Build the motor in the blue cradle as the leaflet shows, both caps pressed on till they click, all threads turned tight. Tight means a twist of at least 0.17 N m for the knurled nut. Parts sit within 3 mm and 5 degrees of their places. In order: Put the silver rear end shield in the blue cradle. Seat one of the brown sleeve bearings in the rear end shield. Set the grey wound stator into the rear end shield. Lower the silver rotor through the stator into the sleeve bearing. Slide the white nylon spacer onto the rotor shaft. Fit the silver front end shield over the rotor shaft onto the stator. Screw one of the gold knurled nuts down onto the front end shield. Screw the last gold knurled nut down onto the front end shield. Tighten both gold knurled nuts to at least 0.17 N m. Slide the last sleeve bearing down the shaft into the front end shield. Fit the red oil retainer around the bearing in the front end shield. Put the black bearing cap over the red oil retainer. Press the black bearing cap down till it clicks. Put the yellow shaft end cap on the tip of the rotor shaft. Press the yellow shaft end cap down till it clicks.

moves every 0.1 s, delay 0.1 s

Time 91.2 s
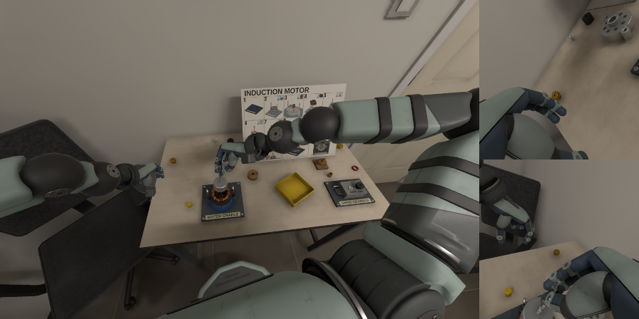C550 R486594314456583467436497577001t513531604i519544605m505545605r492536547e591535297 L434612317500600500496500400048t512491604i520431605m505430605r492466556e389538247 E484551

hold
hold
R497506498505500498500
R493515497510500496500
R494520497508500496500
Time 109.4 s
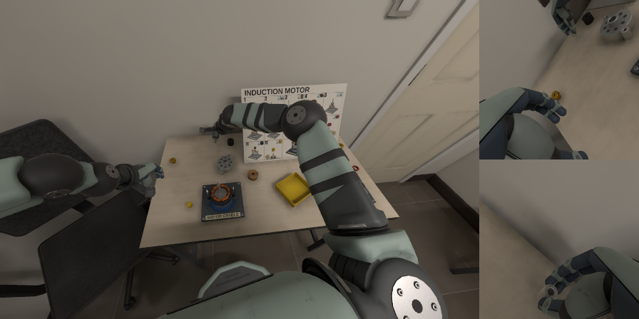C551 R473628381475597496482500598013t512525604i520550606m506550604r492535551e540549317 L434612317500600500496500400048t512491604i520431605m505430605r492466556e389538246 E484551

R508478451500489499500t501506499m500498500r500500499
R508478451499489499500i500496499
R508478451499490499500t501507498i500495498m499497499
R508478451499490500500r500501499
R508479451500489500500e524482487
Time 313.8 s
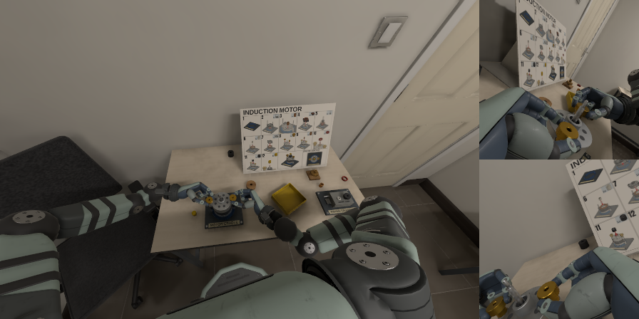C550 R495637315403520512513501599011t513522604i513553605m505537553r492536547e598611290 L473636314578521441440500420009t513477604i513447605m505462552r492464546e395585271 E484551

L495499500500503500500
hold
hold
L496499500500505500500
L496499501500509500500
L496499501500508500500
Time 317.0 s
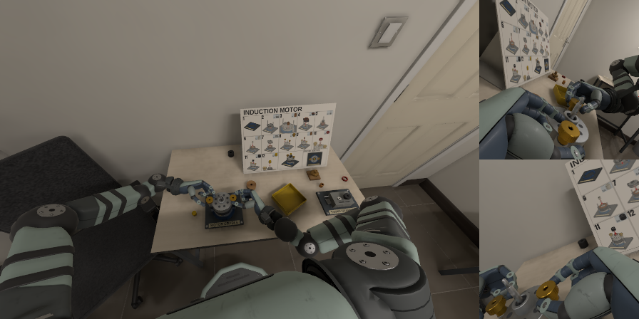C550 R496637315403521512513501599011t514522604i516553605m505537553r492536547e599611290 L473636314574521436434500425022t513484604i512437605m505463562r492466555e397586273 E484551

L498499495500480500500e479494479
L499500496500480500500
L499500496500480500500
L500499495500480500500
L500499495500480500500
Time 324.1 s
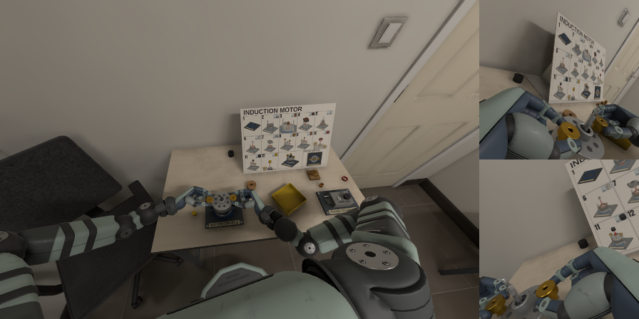C550 R496637315403521512513501599011t516522604i516553605m505537553r492536547e599611290 L473636314595521477476500403010t514477604i513447605m506462553r492464547e386584261 E484551

hold
hold
hold
L497499500500505500500
L496499501500508500500
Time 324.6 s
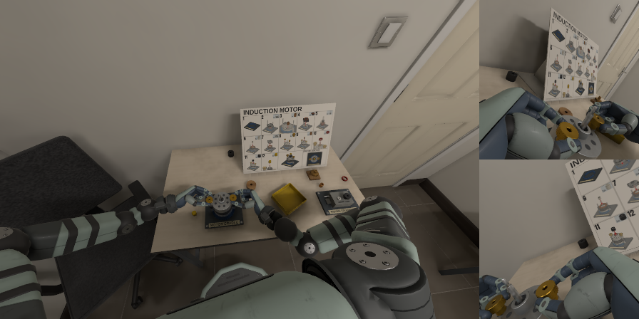C550 R496637315403521512513501599011t516522604i516553605m505537553r492536547e599611290 L473636314594521472471500404010t513477604i513447605m506462553r491464546e387583262 E484551

L496499501500506500500i507534481
Rt503527490i501478491
hold
hold
L496499501500505500500
L496499501500509500500
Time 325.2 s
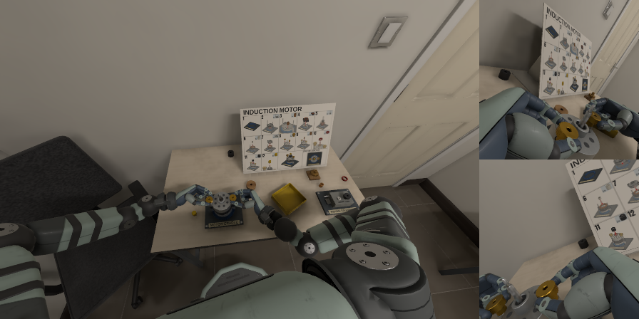C550 R495637315403521512513501599011t516522604i514553605m505537553r492536547e599611290 L473636314592521466466500406009t513477604i513447605m506462553r491464546e388583264 E484551

L496499501500507500500
hold
hold
L495499501500505500500
L495499501500508500500
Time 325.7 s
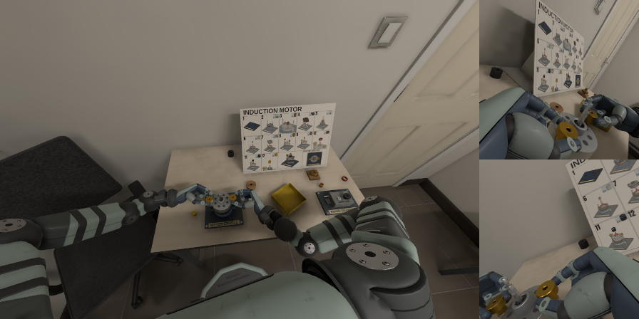C550 R495637315403521512513501599011t516522604i514553605m505537553r492536547e598611290 L473636314589521459458500409009t514476604i513447605m506462553r491464546e390583266 E484551

L495499501500507500500
hold
hold
L496499501500505500500
L496499501500509500500
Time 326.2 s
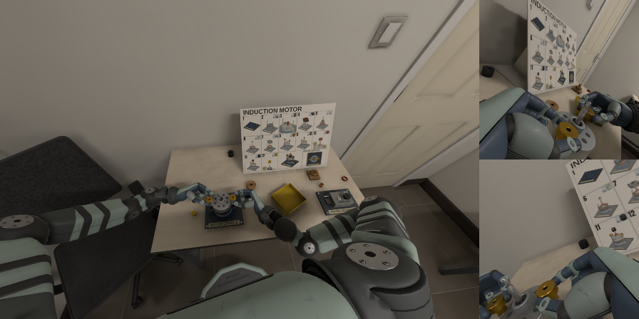C550 R495637315403521512513500599011t516522604i514553605m505537553r492536547e598611290 L473636314585521452451500413009t514476604i513447605m506462553r491464546e392584268 E484551

L496499501
Rt502526490 L496499501500503500500
hold
hold
L495499501500505500500
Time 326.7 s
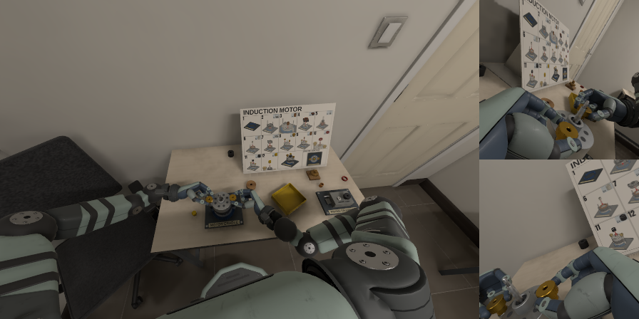C550 R495637315403521512513500599011t516522604i514553605m505537553r492536547e599611290 L473636315582521446445500416009t514477604i513447605m506462553r491464546e393584270 E484551

L496499502500509500500
L496499501500507500500
hold
hold
L499500499500505500500
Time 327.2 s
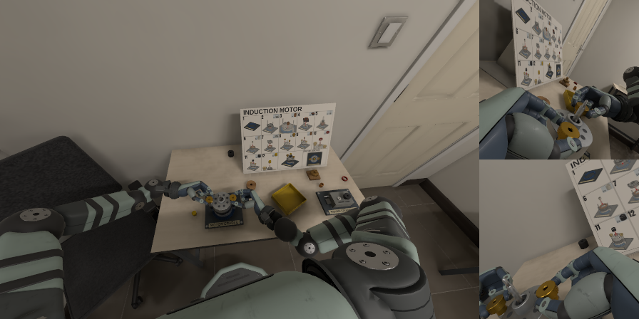C550 R495637315403521512513501599011t515522604i514553605m505537553r492536547e599611290 L473636315577521440439500421010t514476604i513446605m506462553r491464546e395585272 E484551

L500500499500509500500
L500500499500507500500
hold
hold
Rt501526490 L499500498500506500500
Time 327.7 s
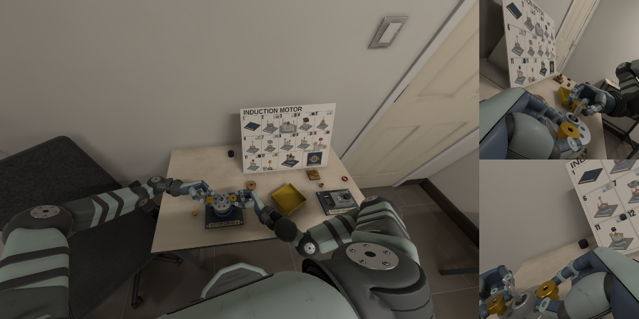C550 R496637315403521512513501599011t515522604i514553605m505537553r492536547e599611290 L473636315573521435433500426010t514477604i513446605m506462553r491464546e398586274 E484551

L500500499500509500500
L500500499500507500500
hold
hold
Lt501473489i505528487
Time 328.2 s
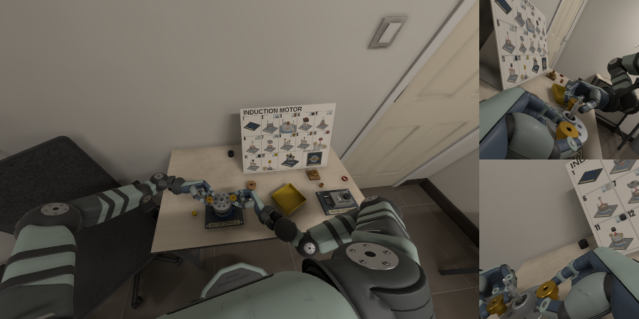C550 R495637315403521512513501599011t515522604i514553605m505537553r492536547e599611290 L474636314567521429427500431009t514476604i513446605m506462553r491464546e401588276 E484551

Lt500490497i502510497
Lt500501500i500499500
hold
Lt500501500
Li500501500
Lt500502500i500499500
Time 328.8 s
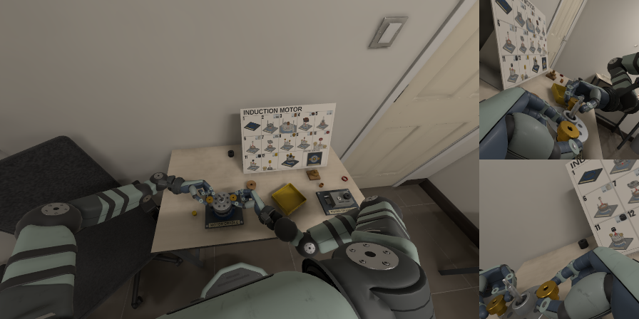C550 R496637315403521512513501599011t515522604i514553605m505537553r492536547e599611290 L473636315567521429427500431013t514479604i513443606m506462553r491464546e401588276 E484551

Lt500507500i500495500m500501503r500501502
Lt499507500i500492499m500500505r500501504
Lt499504500i500494499m500500505r500501504
Lt499501500i500498500m500500505r501501505
Li500501500m500501504r501501504
Lm500501504r500501504
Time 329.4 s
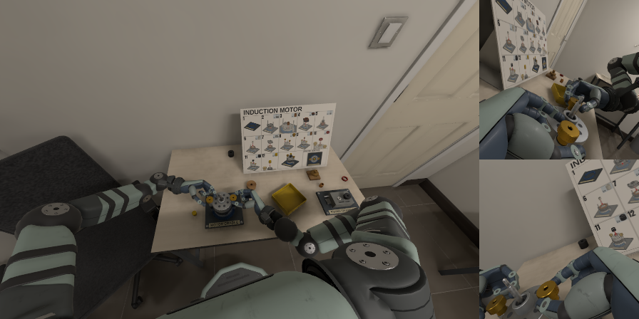C550 R496637315403521512513501599011t515522604i514553605m505537553r492536547e599611290 L473636315567521429427500431023t513485604i513436605m506463559r492465552e401588276 E484551

Lr500501503
hold
hold
L499499498500492500500
L498499496500484500500
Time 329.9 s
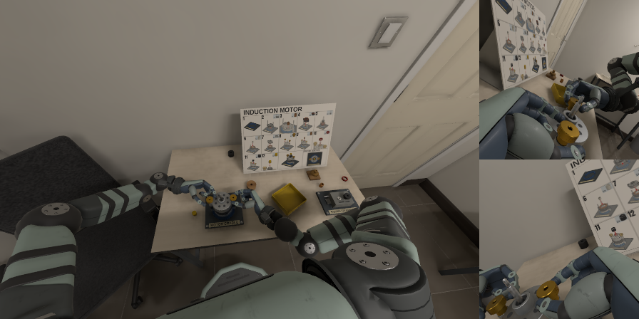C550 R496637315403521512513501599011t515522604i514553605m505537553r492536547e599611290 L473636314570521431430500429021t513485604i513437605m506464562r492466556e399587275 E484551

L498500495500481500500
L498500496500480500500
L499500497500480500500
L499499496500480500500e482498479
L500499496500480500500
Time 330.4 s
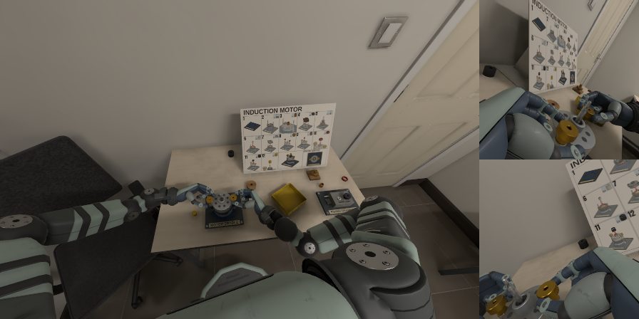C550 R496637315403521512513501599011t515522604i514553605m505537553r492536547e599611290 L473636314589521460459500409021t513485604i513437605m506464562r492466556e390583265 E484551

L500500496500480500500
L500500496501480500500
L500500496501480500500
L500500496500480500500
L500500497500482500500
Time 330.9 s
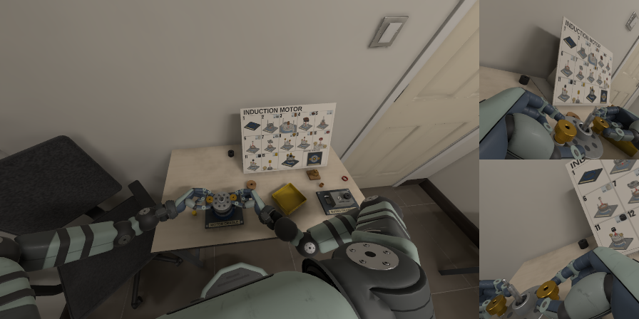C550 R496637315403521512513501599011t515522604i514553605m505537553r492536547e599611291 L473636313598521495495500400021t513485604i513437605m506464562r492466556e384585257 E484551

L500500498500488500500
hold
hold
hold
L500499501
L500499503
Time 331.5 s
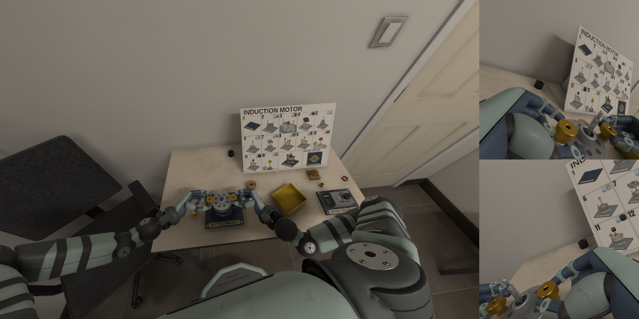C550 R496637315403521512513501599011t515522604i514553605m505537553r492536547e599611291 L473636313598521505505500400021t513485604i513437605m506464562r492466556e383587255 E484551

hold
hold
hold
L498499500
hold
